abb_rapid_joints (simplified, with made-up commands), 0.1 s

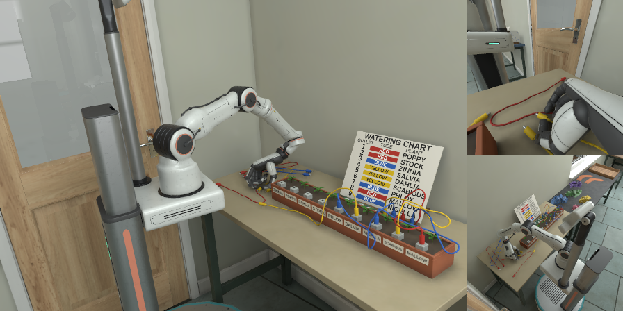R joints -19 71 64 -122 -113 102, 474 200 799, -41 -38 -83, -73 68 5, 6, tips 25 48 154, 25 89 156, 9 62 105, -14 57 94, -31 55 85. Torso joints 589. Base. Camera -261 -1296 1558, 36 87 -33, 90 -41 -10
MoveAbsJ [-19.3,70.6,64.2,-122.1,-113.3,101.8], v10, fine, tool0;
g_MoveTo 6.1;
Set_thumb [25.4,48.0,154.2];
Set_index [25.1,88.9,155.8];
Set_middle [8.9,62.0,105.3];
Set_ring [-13.9,56.8,93.7];
Set_little [-30.5,55.3,84.6];
Set_torso [588.9];
Set_base [0.0,0.0,0.0];

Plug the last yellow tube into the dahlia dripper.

MoveAbsJ [-19.2,71.2,63.9,-122.0,-113.2,101.8], v30, fine, tool0;
g_MoveTo 4.4;
Set_thumb [24.4,51.0,155.2];
Set_index [24.2,89.6,156.8];
Set_middle [8.9,62.0,105.4];
Set_ring [-14.1,57.6,93.0];
Set_little [-30.2,55.4,84.7];
Set_base [0.1,0.1,0.0];
